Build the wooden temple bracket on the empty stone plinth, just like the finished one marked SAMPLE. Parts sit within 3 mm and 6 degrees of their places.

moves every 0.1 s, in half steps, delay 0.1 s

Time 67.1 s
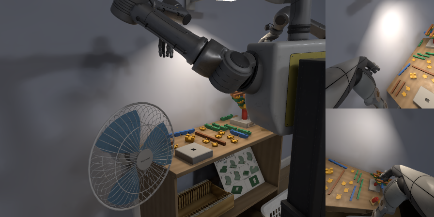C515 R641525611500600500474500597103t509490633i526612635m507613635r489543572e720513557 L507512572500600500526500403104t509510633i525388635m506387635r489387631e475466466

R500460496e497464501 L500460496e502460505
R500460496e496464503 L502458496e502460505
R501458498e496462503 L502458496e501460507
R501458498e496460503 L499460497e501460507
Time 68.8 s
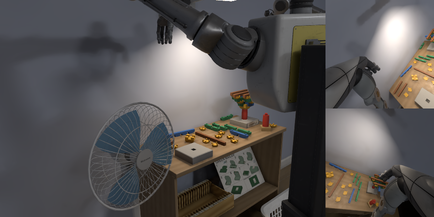C515 R639510611500600500472500596103t509490633i526612635m507613635r489543572e720496558 L505497571500600500528500404104t509510633i525388635m506387635r489387631e475448464

B497491533
B497489541
B496487548
B496485555
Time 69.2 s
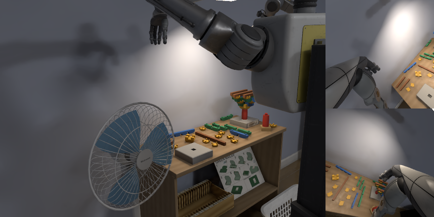C515 R625509613500600500463500593103t509490633i526612635m507613635r489543572e713496568 L497497559500600500537500407104t509510633i525388635m506387635r489387631e477448451

B495484561
B495483566
B494481571
B494480576
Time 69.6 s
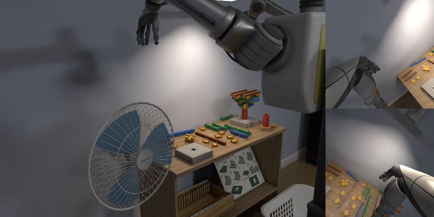C515 R602509613500600500446500584103t509490633i526612635m507613635r489543572e696496584 L485497536500600500554500416104t509510633i525388635m506387635r489387631e485448428

R502498496 B494479580
B494478582
B494478584
B494478585
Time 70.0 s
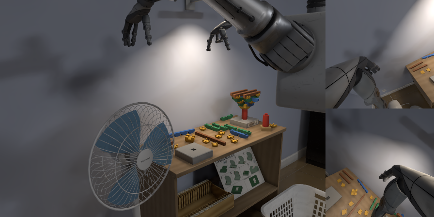C515 R571509606500600500428500569103t509490633i526612635m507613635r489543572e671496600 L477497504500600500572500431104t509510633i525388635m506387635r489387631e502448399

B494477585
B493477584
B494478584
B494478582
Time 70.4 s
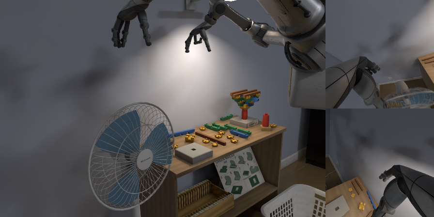C515 R543510592500600500413500549103t509490633i526612635m507613635r489543572e641496611 L476497469500600500587500451104t509510633i525388635m506387635r489387631e526448374

B494479579
B494480574
B495482569
B495483565
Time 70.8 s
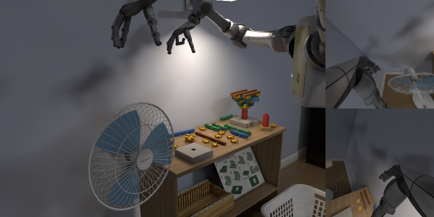C515 R520509573500600500404500528103t509490633i526612635m507613635r489543572e610496614 L483497439500600500596500472104t509510633i525388635m506387635r489387631e554448357

B495484560
B496486553
B496488546
B497490539
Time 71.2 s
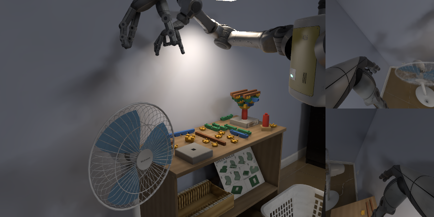C515 R506509556500600500401500511103t509490633i526612635m507613635r489543572e587496611 L493496417500600500599500489104t509510633i525388635m506387635r489387631e578448348

B497492531
B498494522
B499496514
B500498507
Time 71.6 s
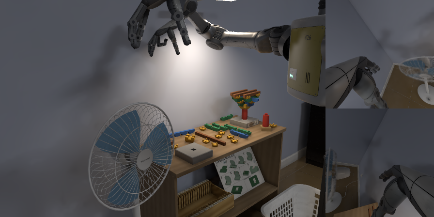C515 R501509547500600500400500503103t509490633i526612635m507613635r489543572e576496608 L499497407500600500600500497104t509510633i525388635m506387635r489387631e591448346

hold
hold
hold
hold
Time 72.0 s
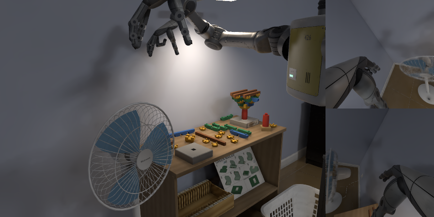C515 R500509546500600500400500502103t509490633i526612635m507613635r489543572e574496607 L499497406500600500600500498104t509510633i525388635m506387635r489387631e593448345

hold
R504500496498500499500
R505506487494498499500
R509514473485496499500
R514520458475496496500
R522522444463496493500e503534499
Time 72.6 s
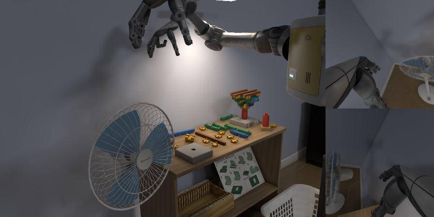C515 R501511543501600495400501501103t509490633i526612635m507613635r489543572e574498608 L499497406500600500600500498104t509510633i525388635m506387635r489387631e593448345

R528526431454496490500e505540503
R535522421445496486500e507554504
R545514415434498480500e512564504
R552502414423502475500e520572505
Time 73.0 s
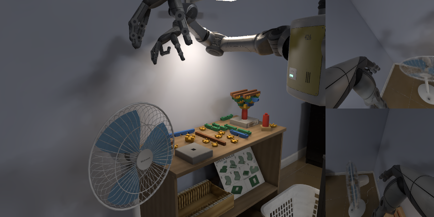C515 R506516528509593464400508497103t509490633i526612635m507613635r489543572e575506608 L499497406500600500600500498104t509510633i525388635m506387635r489387631e593448345

R557484419413506468500e529580508
R557466430406510460500e537586507
R552446450398514449500e543592504
R541430480392518439500e555596503
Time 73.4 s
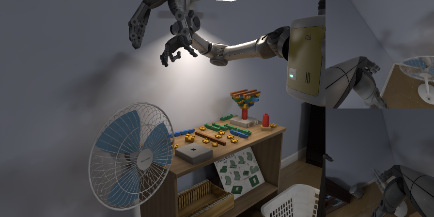C515 R518512509523553418404527490103t509490633i526612635m507613635r489543572e581521610 L499497406500600500600500498104t509510633i525388635m506387635r489387631e593448345

R523422516387522430500e566598502
R504424554385524422500e575598498
R485436593381526416500e587592497
R466462630379528410500e598590493
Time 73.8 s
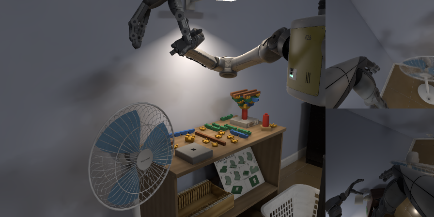C515 R523493510513469406423556470103t509490633i526612635m507613635r489543572e595539612 L499497406500600500600500498104t509510633i525388635m506387635r489387631e593448345

R456498664378530405500e606584489
R454542685377532402500e615576484
R461590698376534404500e622566481
R479636698376536404500
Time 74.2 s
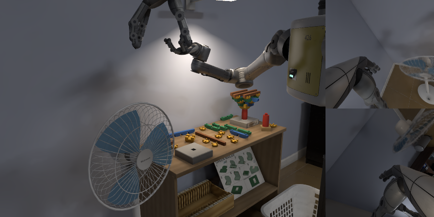C515 R511489545454419464453557432103t509490633i526612635m506613635r489543572e618555611 L499496406500600500600500498104t509510633i525388635m506387635r489387631e592449345

R506674684380536406500
R538698665384540410500
R571712639390544416500e626518467
R602714609396546418500e621510465
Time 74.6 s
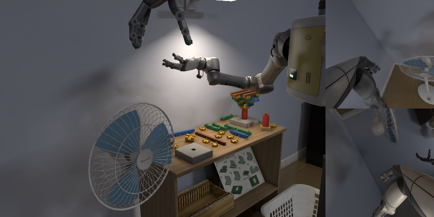C515 R509526587412470537458514410103t509490633i526612635m506613635r489543572e645562607 L499496407500600500600500498104t509510633i525388635m506387635r489387631e592449345

R625704585400546423500e613496467
R641686571401550430500
R649658559404556438500
R650632544409558445500
